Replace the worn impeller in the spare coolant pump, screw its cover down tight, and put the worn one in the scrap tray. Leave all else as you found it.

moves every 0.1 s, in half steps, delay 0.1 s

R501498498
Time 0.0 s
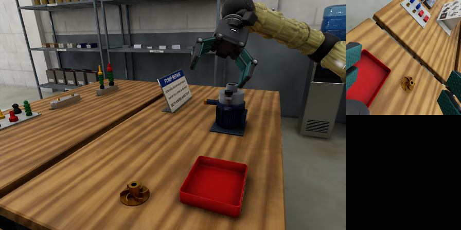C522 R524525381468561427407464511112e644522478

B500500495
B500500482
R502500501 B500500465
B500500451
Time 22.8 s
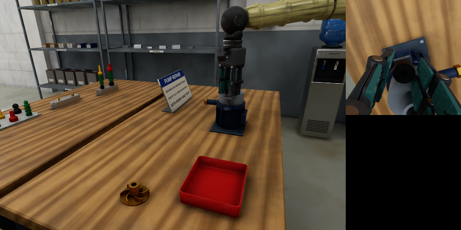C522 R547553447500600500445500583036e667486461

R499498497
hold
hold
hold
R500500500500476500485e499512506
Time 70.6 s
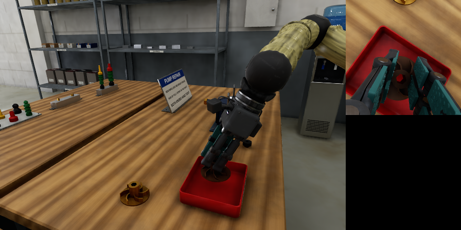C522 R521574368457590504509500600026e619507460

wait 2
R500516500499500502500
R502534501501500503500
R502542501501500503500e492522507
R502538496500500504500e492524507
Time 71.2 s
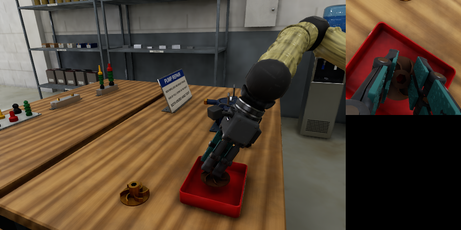C522 R521578368456590504510500600026e619508460

R501530498e494518504
R503522499
R503512499
hold
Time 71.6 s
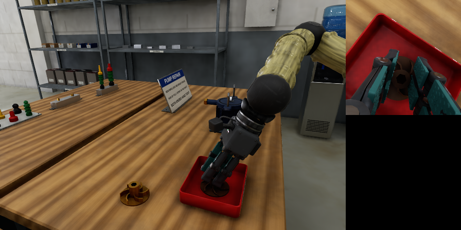C522 R521585368454589504510500600026e617512461

R500502500
hold
R500498500
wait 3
R501500498500500500516
hold
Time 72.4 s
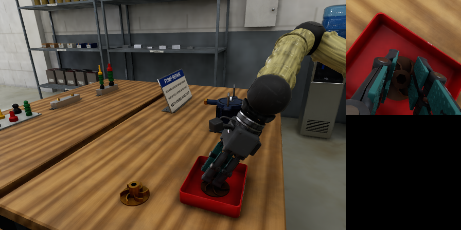C522 R521585368454589504510500600026e617512461

hold
hold
R500498500
R498482499
R496462498500500500516
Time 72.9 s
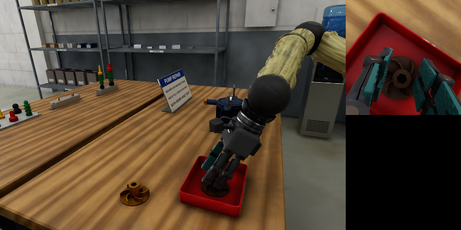C522 R521585368454589504510500600042e617512461

R479452497500498500500e498482490
R454454494e481488485
R428462494500498500500e463490474
R415468490502496501500e451492467
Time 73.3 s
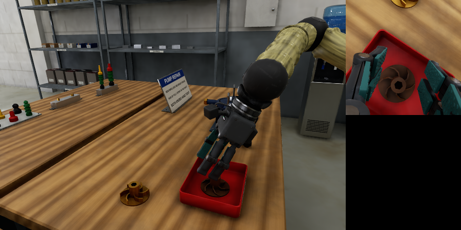C522 R516576367454589504509500600058e616508459

R408476489502496501500e447500467
R406484490499496502500e445506466
R405496492499494502500e445510466
R404502489501494503500e442512463
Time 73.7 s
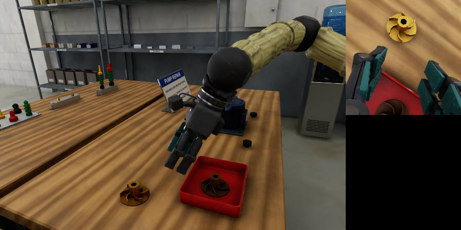C522 R497571365454589503506500600058e605508451

R406512490e442518463
R412518490500498504500e445524466
R431522493500498504500e457524474
R454522494501498503500
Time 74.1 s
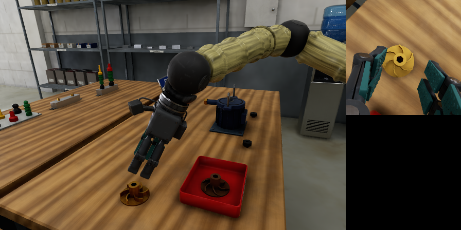C522 R476573363454589501503500600058e592512443

R477516496
R492506498
hold
hold
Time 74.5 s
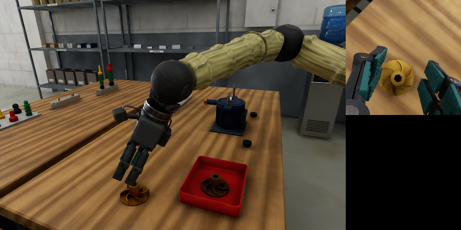C522 R470576363453588501502500600058e588514440

R500514500500498500484
R503528499
R503536499
R501534498e496518505
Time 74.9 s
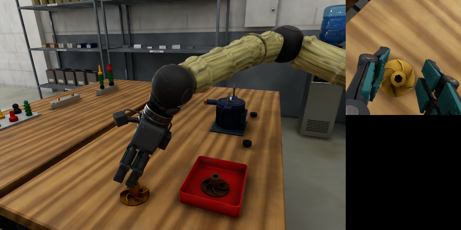C522 R470579363453588501501500600042e587515441

R501530498e495522506
R500526500
R500514500
hold
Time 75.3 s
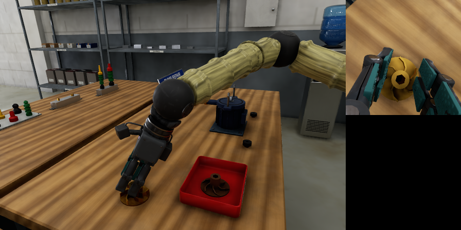C522 R470586363453588501501500600042e586519442

hold
R500500500500500500471
hold
hold
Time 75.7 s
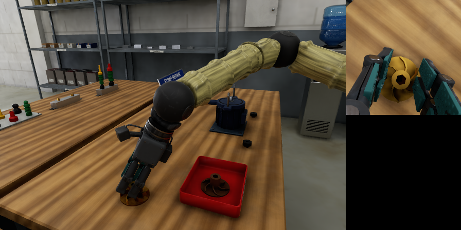C522 R470586363453588501501500600038e586519442

hold
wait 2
R500498500
R500492500
R502480501
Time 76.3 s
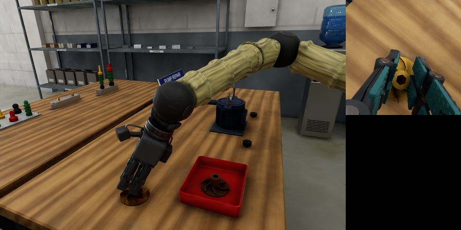C522 R470586363453588501501500600023e586519442

R508454506500502500500
R514430517e526470510
R527414532500504500500e539470520
R538416546500506500500e551466528
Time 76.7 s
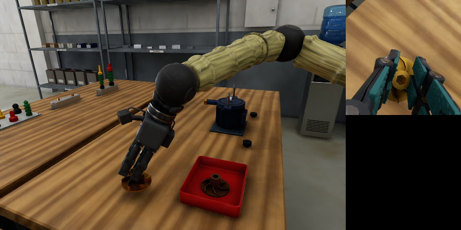C522 R472575365453588501502500600023e589514442

R545420556500506500500e559466534
R548428559500506500500e563472535
R550436563500508500500e567478537
R555442567500508500500e569480536
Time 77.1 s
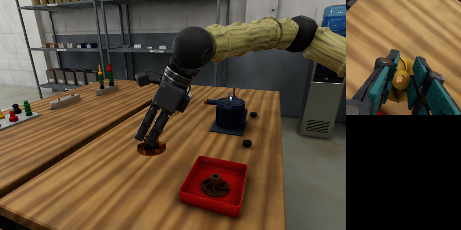C522 R482559378452588503507500600023e602508450

R558444571501508498500e571484537
R559446573501508498500e574488536
R559452573500510500500e575492534
R559454573500510500500e575496534
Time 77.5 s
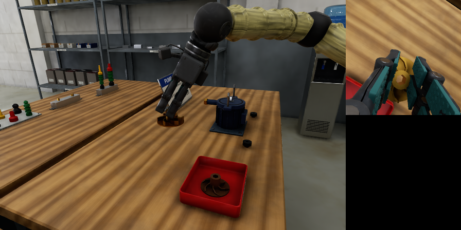C522 R495547393453588506513500599023e618504458

R561458574501510498500e575498532
R562462577501510498500e578500531
R564468577500510500500e579506530
R564470577500508500500e579510530
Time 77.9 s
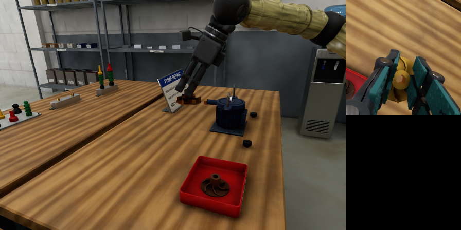C522 R508539410453588510520500598023e635504465

R565474580501508498500e578514527
R565478580501510498500e577516524
R565484580500510500500e578520522
R565488578500508500500e578526522
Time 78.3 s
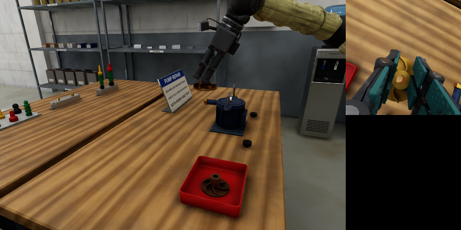C522 R523534427454588513527500596023e652507471

R565498578501508498500e576530522
R565506580501508498500e575534519
R565516580500508500500e576540517
R564526577500508500500e575544514
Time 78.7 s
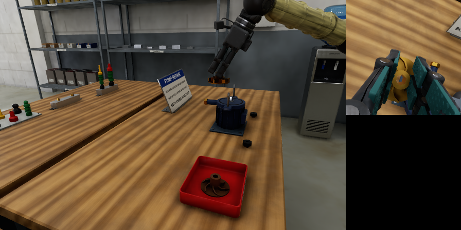C522 R537534445455588515532500595023e670514476

R560534571501506498500e569546512
R554542564501506498500e563550511
R541544550e551542508
R529542533500502500500
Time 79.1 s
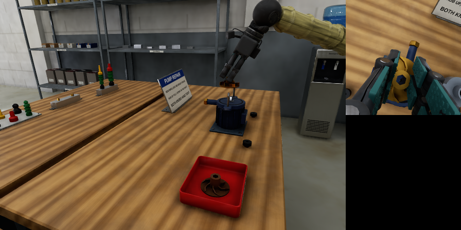C522 R550543461456588518537500593023e685525479

R513534515
R504524502
R499510497
hold
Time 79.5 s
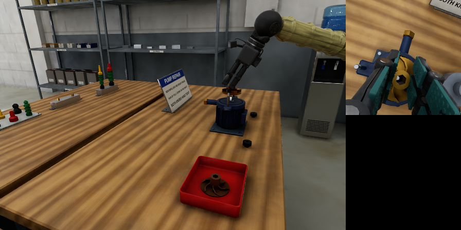C522 R552550464456588518537500593023e691530479

hold
R501498498
hold
R501502498500502500500
R500506496
R500510496502502501500
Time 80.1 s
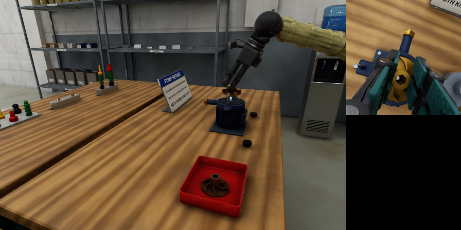C522 R553550464456588518537500593023e691530479

R501510498
R501508498
R501508498
R501508498
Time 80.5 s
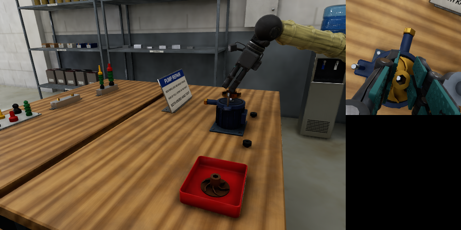C522 R552553464456588519538499592023e692531480

R501508498
R499510497
R499512497
R501512498
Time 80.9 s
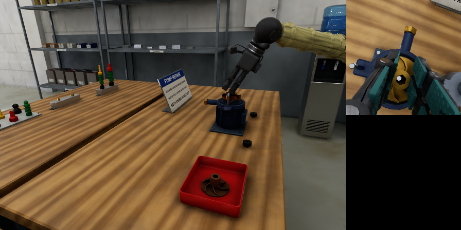C522 R552555464456588519538499592023e692531480

R501514498
R501514498
R501514498
R501512498
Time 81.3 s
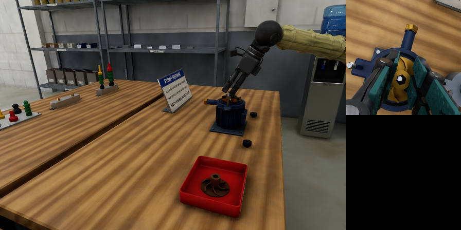C522 R553557464456587519538499592023e692532480

R501510498
hold
R500498500500500500500
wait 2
R501498498
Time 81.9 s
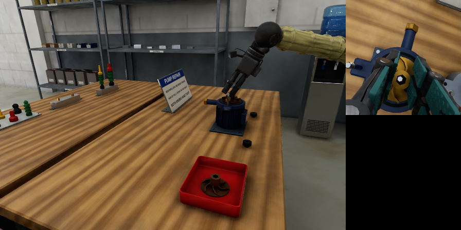C522 R552558464455587519538499592023e693532480

hold
hold
R501500498498500499519
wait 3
R498494499
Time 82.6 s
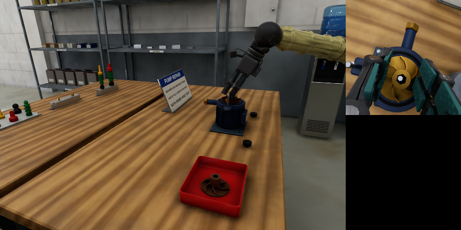C522 R553558464456588518538500592042e693532480

R498476499
R501454503501500498536
R507440519
R512440541
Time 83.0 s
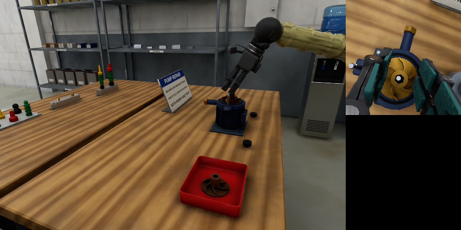C522 R553553464456588518538500592045e692530479

R520448566
R526462582
R528482588e524518500
R528504588500502500500e523528502
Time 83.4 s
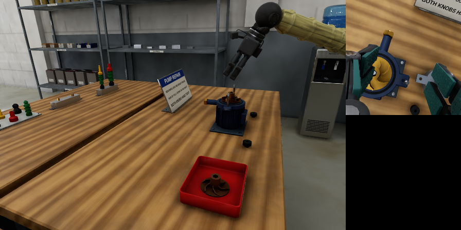C522 R557542478456588518538500593078e696529479

R529528586499502497500
R527544581
R524558573
R521566565
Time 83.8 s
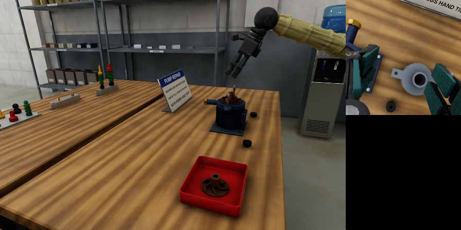C522 R563547497457589517538500592078e701535479

R519572555
R516574542500500500500
R511564525
R506546511
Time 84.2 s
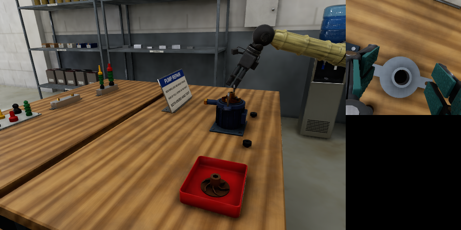C522 R567563509457589517538501592078e706542479

R502522501
R499506497
hold
hold
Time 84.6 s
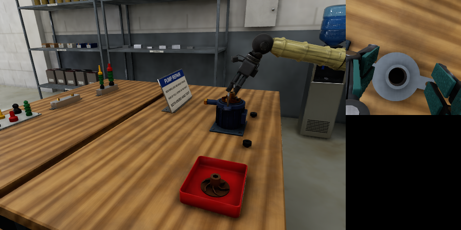C522 R568569511457589517539501592078e708544478

hold
R498514499500500500478
R497528497
R497534497
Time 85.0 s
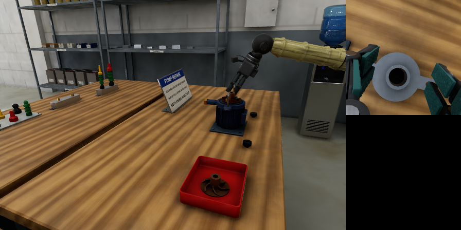C522 R568570511457589517539501592076e708544478

R499532497
R499530497
R499526497
R501516498
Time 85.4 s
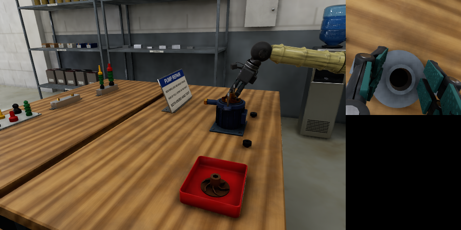C522 R568578511457589517539500592056e709546478

R501504498
hold
hold
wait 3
R499498497
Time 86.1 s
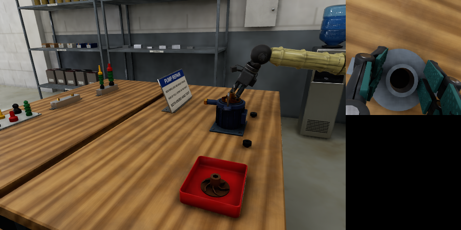C522 R568580510457589517539501592056e709546478

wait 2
R501498498
hold
R501498498503500499474
hold
R498498499500500500500
hold
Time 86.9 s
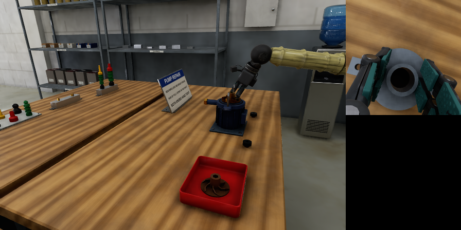C522 R568580510458589518539499592042e709546478

hold
hold
R499494497
R499488497
R499466497e497500501
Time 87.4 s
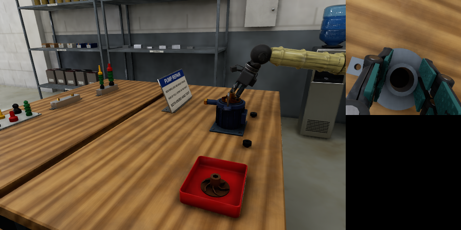C522 R568580510458589518539500592041e709546478

R500436496
R498412490
R494396484
R490394478
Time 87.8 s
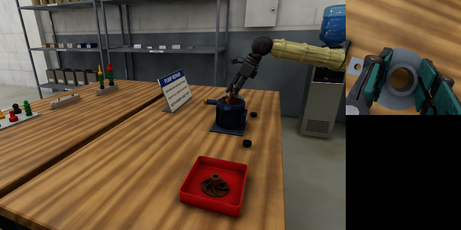C522 R568568510457589518538500592041e707544479

R489398471
R487398461e473468501
R486404454
R480416443
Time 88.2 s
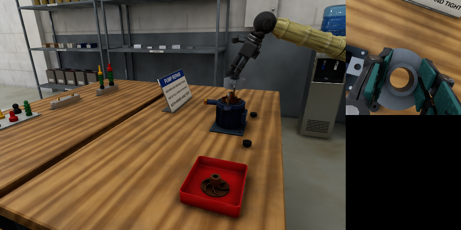C522 R566548505457589518538500592041e702536479

R477428430
R474450418
R472478412
R469500404e471484500
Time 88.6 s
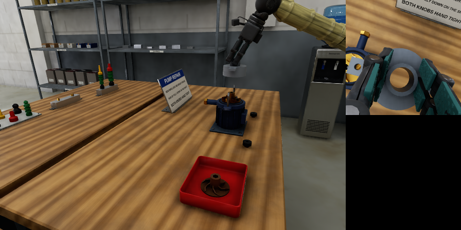C522 R561531489458589518538500592041e695527478

R469512400
R472526412
R479538431
R487546457497500501500
